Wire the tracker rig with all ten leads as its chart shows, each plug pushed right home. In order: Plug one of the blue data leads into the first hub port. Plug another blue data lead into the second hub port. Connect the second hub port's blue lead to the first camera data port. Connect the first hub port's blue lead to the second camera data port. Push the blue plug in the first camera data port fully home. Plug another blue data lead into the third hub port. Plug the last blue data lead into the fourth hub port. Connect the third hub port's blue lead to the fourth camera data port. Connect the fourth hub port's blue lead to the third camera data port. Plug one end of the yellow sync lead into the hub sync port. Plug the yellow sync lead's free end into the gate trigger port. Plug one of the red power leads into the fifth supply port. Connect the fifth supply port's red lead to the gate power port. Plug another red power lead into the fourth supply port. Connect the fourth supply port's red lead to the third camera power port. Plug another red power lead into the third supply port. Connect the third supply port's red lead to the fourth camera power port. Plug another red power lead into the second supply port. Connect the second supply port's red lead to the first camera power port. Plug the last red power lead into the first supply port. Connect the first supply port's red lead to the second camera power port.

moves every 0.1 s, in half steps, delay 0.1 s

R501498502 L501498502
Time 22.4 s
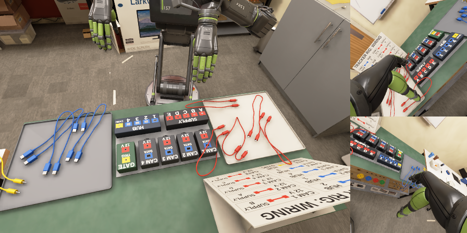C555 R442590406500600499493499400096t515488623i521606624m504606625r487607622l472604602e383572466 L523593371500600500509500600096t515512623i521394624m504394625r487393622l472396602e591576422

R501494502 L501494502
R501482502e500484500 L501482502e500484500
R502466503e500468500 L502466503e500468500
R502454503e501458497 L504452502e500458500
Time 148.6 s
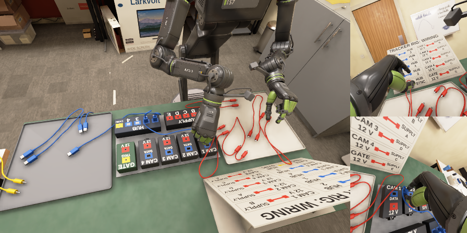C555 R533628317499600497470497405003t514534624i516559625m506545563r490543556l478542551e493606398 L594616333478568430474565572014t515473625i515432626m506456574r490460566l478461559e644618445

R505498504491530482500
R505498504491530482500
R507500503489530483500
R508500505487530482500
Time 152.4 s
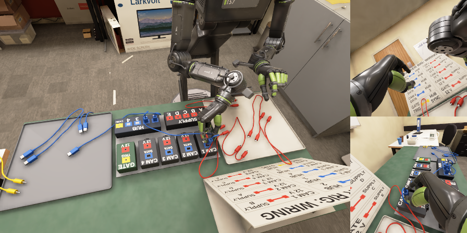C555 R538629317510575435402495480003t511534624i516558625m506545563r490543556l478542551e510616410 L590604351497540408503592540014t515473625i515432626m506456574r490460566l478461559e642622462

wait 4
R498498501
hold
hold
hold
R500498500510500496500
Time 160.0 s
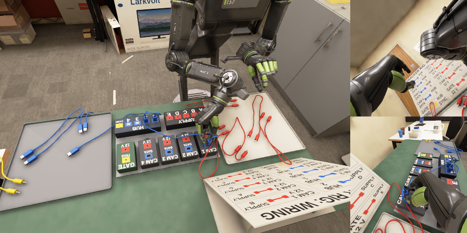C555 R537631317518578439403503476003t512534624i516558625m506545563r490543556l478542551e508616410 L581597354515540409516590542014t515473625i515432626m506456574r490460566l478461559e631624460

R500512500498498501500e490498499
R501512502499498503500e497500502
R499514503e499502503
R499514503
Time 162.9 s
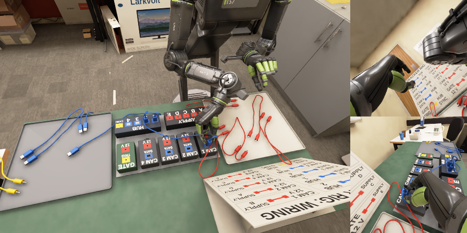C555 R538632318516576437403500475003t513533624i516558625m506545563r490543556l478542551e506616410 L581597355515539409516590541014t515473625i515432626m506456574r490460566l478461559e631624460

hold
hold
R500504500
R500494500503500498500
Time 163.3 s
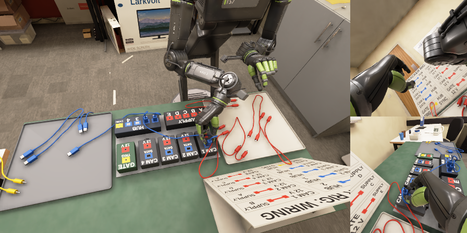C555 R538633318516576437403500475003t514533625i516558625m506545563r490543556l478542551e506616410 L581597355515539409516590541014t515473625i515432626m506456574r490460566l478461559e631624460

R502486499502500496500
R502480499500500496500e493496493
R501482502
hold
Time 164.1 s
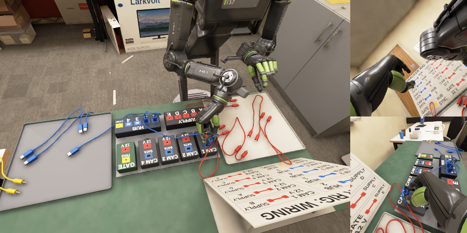C555 R538630317517576438403503477003t512534624i516558625m506545563r490543556l478542551e506616409 L581597355515540409516590542014t515473625i515432626m506456574r490460566l478461559e631624460

R504496502506536501500
R504496502506534501500
R504496502503522501500
hold
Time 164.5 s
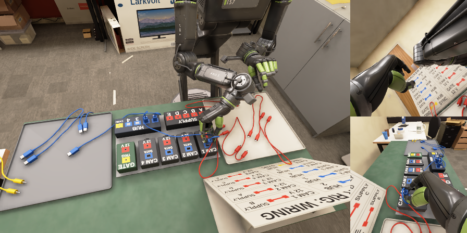C555 R538630317501579438400503502003t512534624i516558625m506545563r490543556l478542551e518613404 L581597354515540409516590542014t515473625i515432626m506456574r490460566l478461559e630624460

R499498503
hold
hold
R501502502499498498500
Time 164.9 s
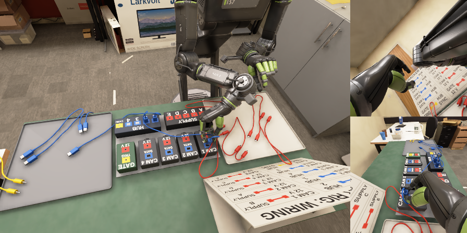C555 R538630318501579438400503502003t512534624i516558625m506545563r490543556l478542551e518613404 L581597355515539409516590542014t515473625i515432626m506456574r490460566l478461559e631624460

R499506503498498497500
R498508504
R498510504
R499510503
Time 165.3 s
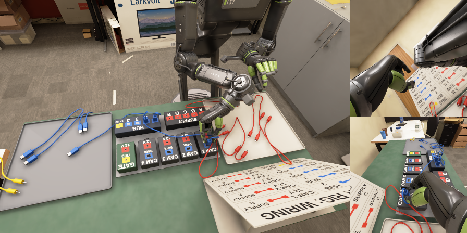C555 R538632318503578438400504501003t512534624i516558625m506545563r490543556l478542551e517614406 L581597355515540409516590542014t515473625i515432626m506456574r490460566l478461559e631624460

R500508504
R500508504501500502500
R499508503
hold
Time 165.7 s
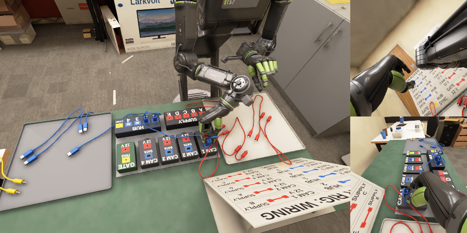C555 R538632318502578437400504501003t513533624i516558625m506545563r490543556l478542551e517614406 L581597355515539409516590542014t515473625i515432626m506456574r490460566l478461559e631624460

hold
R499510503501500502500t507539480i507465480
R499512503502500503500t507541478i508463478
R500514504505500504500
R499518503505500504500
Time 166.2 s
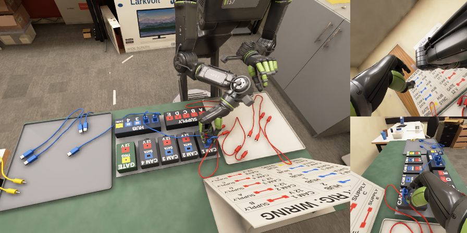C555 R538633318501578437400503501003t513534624i517557625m506545563r490543556l478542551e517614406 L581597355515539409516590542014t515473625i515432626m506456574r490460566l478461559e631624460

R498522504505500504500
R498528504506500506500
R498532504507500507500
R496534505506502506500
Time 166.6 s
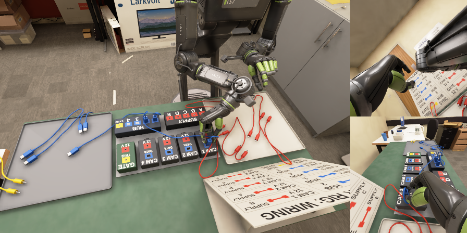C555 R538633318499578437400499501002t513534624i517558625m506545563r490543556l478542551e518614406 L581597355515539409516590541014t515473625i515432626m506456574r490460566l478461559e631624460

R496524500503502505500
R497528502506500506500
R497530502508500505500
R494532501
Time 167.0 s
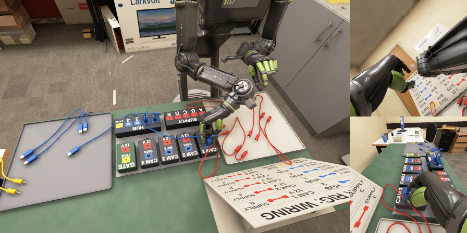C555 R538635319496578438400495501002t513535624i517558625m506545563r490543556l478542551e519614406 L581597355515539409516590541014t515473625i515432626m506456574r490460566l478461559e631624460

Ri507461477
R494530501
hold
hold
R497510502503500501500e493498497
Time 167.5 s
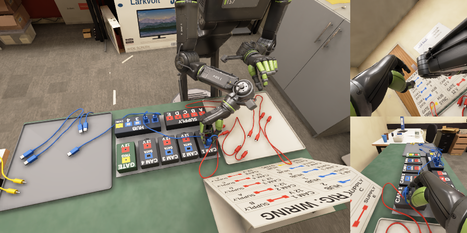C555 R538636319496579438400495501002t513535624i517559625m506545563r490543556l478542551e519614406 L581597355515539409516590541014t515473625i515432626m506456574r490460566l478461559e631624460

R498494501500500500500
R498492501
hold
hold
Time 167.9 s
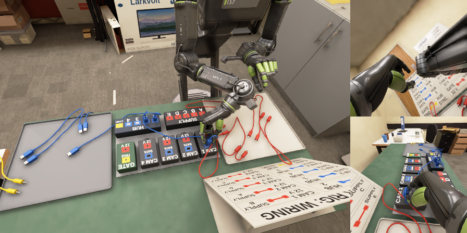C555 R538635319496579439400495501002t512535624i516559625m506545563r490543556l478542551e518614405 L581597354515540409516590542014t515473625i515432626m506456574r490460566l478461559e631624460

R498498504 L538492512
R499502506t506530487i505470485m500500502r500499502l501499501 L575488519e570490522
R499500510t504509497i501490496m500499503r500499503l501497503 L591486521
R500496514t503494500i499505499m500499509r500497508l501498507 L584488518
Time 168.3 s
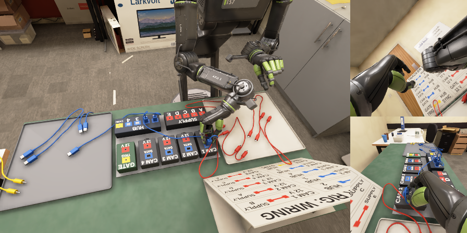C555 R538635319496579438400495501002t512535624i517559626m506545564r490543557l478541552e518614406 L592596357515539409516590542014t515473625i515432626m506456574r490460566l478461559e642622464

R499488524t502493500i498508500m500499505r500499505 L550492512
R499476533t501493500i498508500m500500503l500500504
R498464532t501494501i499505501m500500502r500500502l500500502 L499496503
R499454529t501495500i500501500 L498498501
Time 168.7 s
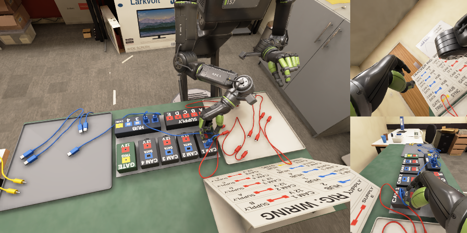C555 R538632324496579438400495501012t515528624i515566625m507544570r490541563l479539558e516616408 L601594359514539409516590541014t515473625i515432626m506456574r490460566l478461559e648620467

R500442526t500497500i500499500m500500502r500500502l500500501
R499438522m500500502r500500502
R498448515t499502500m500500502e510498496
R497466511e518502506
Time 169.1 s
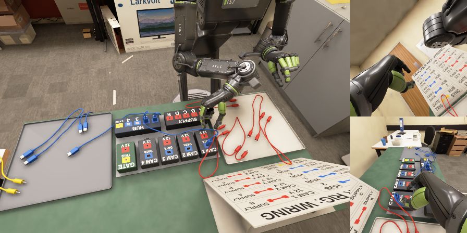C555 R538620329496579438400495501015t516525624i515566625m507544573r490541565l478539559e517615408 L601594359515540409516590542014t515473625i515432626m506456574r490460566l478461559e648620467

R500484507m500500501e514502508
Re506502501
Rt500501500
hold
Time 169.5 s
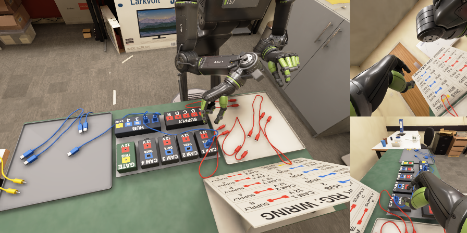C555 R538617330496579439400495501013t515527624i515566625m507543574r490541566l478539559e519616409 L601594359515540409516590542014t515473625i515432626m506456574r490460566l478461559e648620467

R499496503
hold
B498496500
B493486500
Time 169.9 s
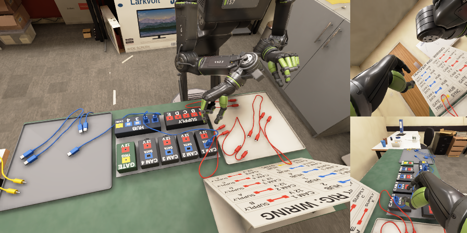C555 R538617330495579439400495501012t515527624i515566625m507543574r490541566l478539559e519616408 L601594359515540409516590542014t515473625i515432626m506456574r490460566l478461559e648620467

B486472499
B480460499
B477455498
B477457498
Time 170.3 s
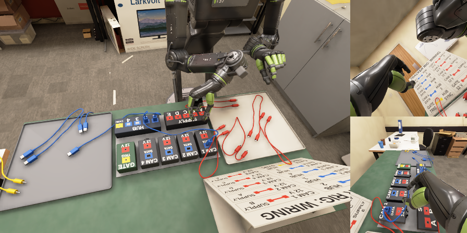C555 R523617334495579439400495501012t515527624i515566625m507543574r490541566l478539559e506616412 L586594363514539409516590541014t515473625i515432626m506456574r490460566l478461559e635621470

B482465499
B489478500
hold
hold
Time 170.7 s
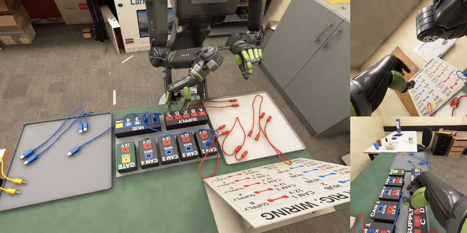C555 R507617339496579438400495501012t515527624i515566625m507543574r490541566l478539559e490616416 L570594367515539409516590541014t515473625i515432626m506456574r490460566l478461559e619620474

hold
hold
hold
hold
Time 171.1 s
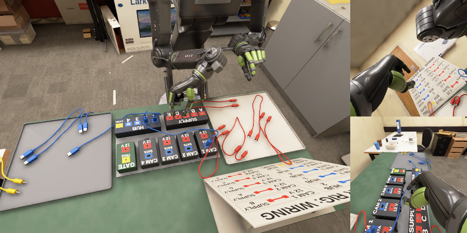C555 R509617338495579439400495501012t515527624i515566625m507543574r490541566l478539559e490616416 L572594366514540409516590541014t515473625i515432626m506456574r490460566l478461559e620620474

hold
hold
hold
hold
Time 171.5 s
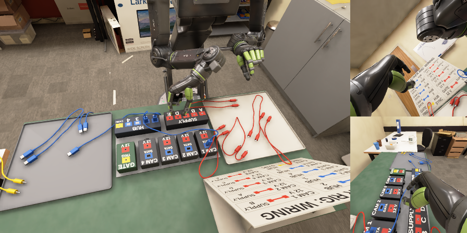C555 R509617338495579439400495501012t515527624i515566625m507543574r490541566l478539559e490616416 L572595366514540409516590542014t515473625i515432626m506456574r490460566l478461559e619620474

R490498492503494501500
R480500479507488500500
R468502463512480500500
R460504450514472500500
